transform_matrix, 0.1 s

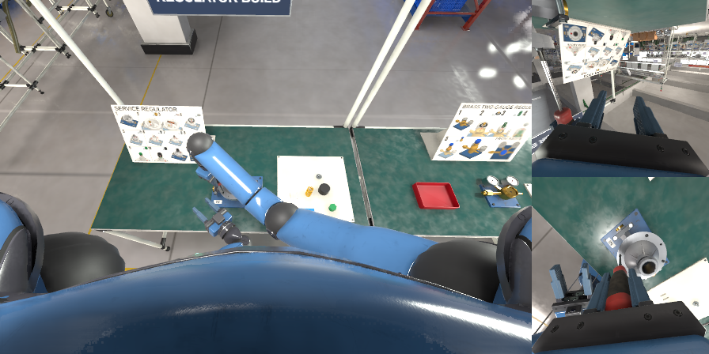R 437 197 233, 0 0 -100, 89 -46 0, 30. L 346 257 176, 65 76 3, -75 63 22, 49. Base. Camera 92 1 942, 45 1 -89, 2 -100 0
right matrix: 0.460 0.888 0.002 0.437 0.888 -0.460 0.000 0.197 0.000 0.002 -1.000 0.233; gripper: 0.030
left matrix: -0.145 -0.750 0.646 0.346 0.164 0.625 0.763 0.257 -0.976 0.217 0.032 0.176; gripper: 0.049
base: 0.000 0.000 0.000

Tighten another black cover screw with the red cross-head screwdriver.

right matrix: 0.466 0.885 0.001 0.438 0.885 -0.466 -0.001 0.197 0.000 0.001 -1.000 0.231; gripper: 0.001
left matrix: -0.146 -0.750 0.646 0.346 0.164 0.625 0.763 0.258 -0.976 0.217 0.032 0.176
